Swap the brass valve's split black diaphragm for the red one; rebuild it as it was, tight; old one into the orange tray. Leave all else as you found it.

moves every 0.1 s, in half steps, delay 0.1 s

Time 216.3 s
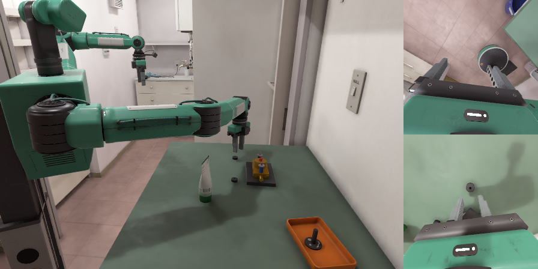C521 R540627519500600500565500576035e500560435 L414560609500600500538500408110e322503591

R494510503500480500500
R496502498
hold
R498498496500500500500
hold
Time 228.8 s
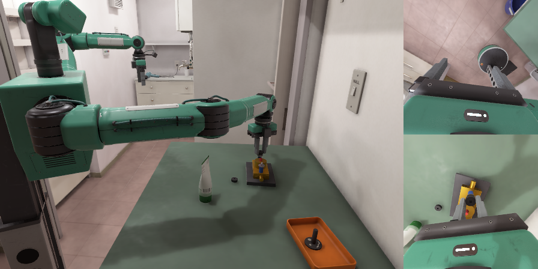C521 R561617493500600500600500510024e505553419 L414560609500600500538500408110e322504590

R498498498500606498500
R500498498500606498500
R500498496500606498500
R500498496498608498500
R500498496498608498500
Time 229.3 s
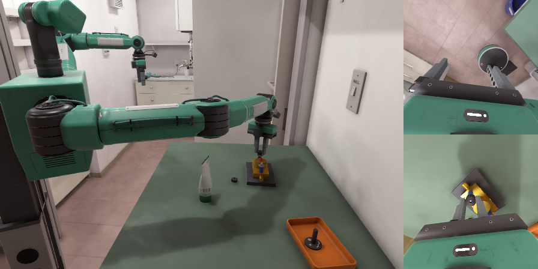C521 R561617494499600500561501421024e505553419 L414560609500600500538500408110e322504590

R500498496498608498500
R500498496498606498500
R500498496498608498500
R500498496498608498500
R500498496498608498500
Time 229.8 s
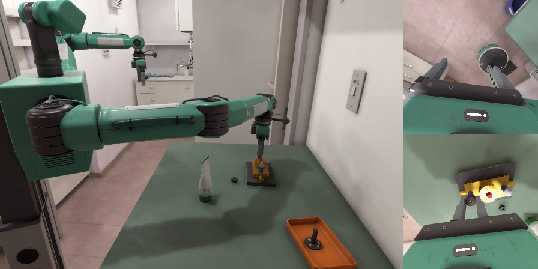C521 R561617494499600501465501406024e505553419 L414560609500600500538500408110e322504591

R500498496498606500500
R500498496498606500500
R500498496498606500500
R500498496498608500500
R500498496498608500500
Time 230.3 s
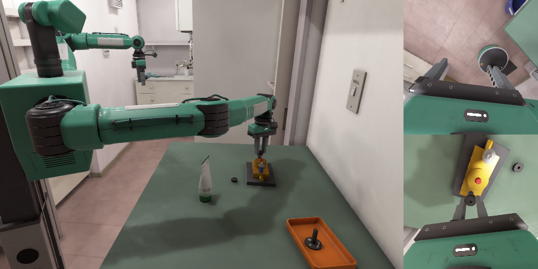C521 R561617494500600501402500480024e505552419 L414560609500600500538500408110e322504591

R499498494498602500500
R499498494500568500500
R498498496500532500510
R498498496498510500507
hold
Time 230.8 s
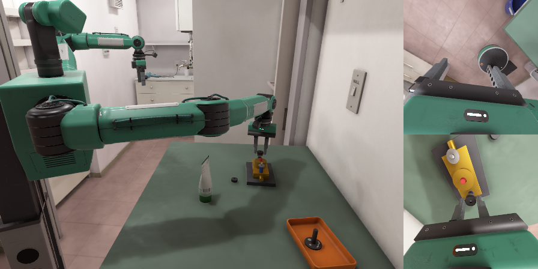C521 R561617494500600500406500533031e505552419 L414560609500600500538500408110e322504590

R498498496500500500500
R498498496502492500500
R498498498500454500500
R498498498500414500500
R496498498500396500500
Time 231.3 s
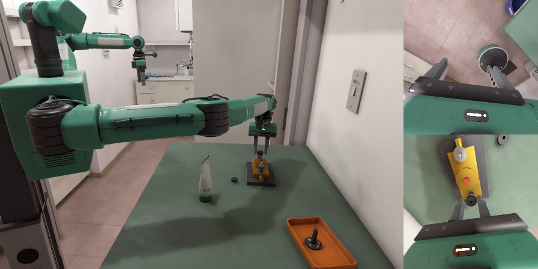C521 R561617494500600500400500510031e505552419 L414560609500600500538500408110e322504590

R498498496500392500500
R498498496500392500500
R498498496500392502500
R496498496500392502500
R496498498500392500500
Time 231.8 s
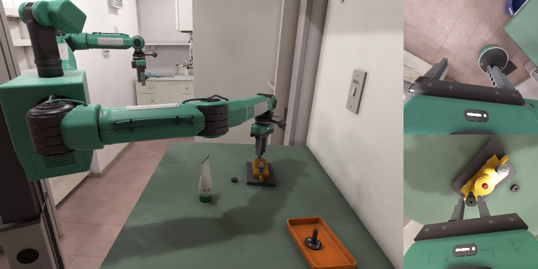C521 R561617494499600500448499415031e505553419 L414560609500600500538500408110e322504590

R498498498500392500500
R498498496500392500500
R498498496502392500500
R498498496502392502500
R498500496500392502500
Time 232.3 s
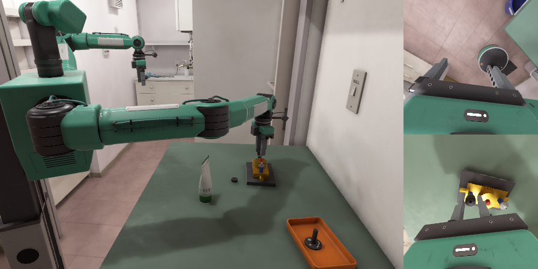C521 R561617493500600500546500411031e505554419 L414560609500600500538500408110e322504590

R498500498500392500500
R498498498500392500500
R498496496500392500500
R498498496500392500500
R498498496500392500500
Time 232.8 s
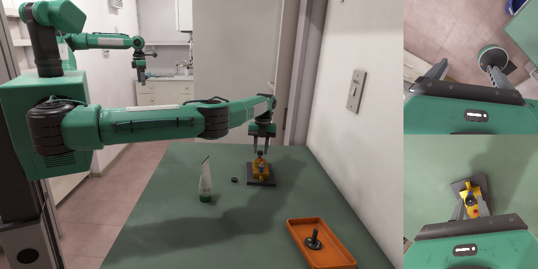C521 R562617493500600499599500483031e505554419 L414560609500600500538500408110e322504590

R498498498500392502500
R498498498500392502500
R496498498502392500500
R498498496502392500500
R498498496500392500500
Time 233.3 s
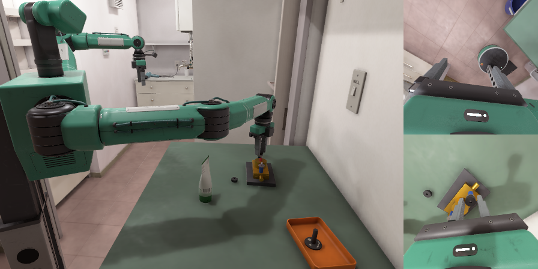C521 R561617494500600500566500575031e505555419 L414560609500600500538500408110e322504590

R498498498500400500500
R498498498500438500500
R496498496500478500500
R496498496
R498498496500500500469
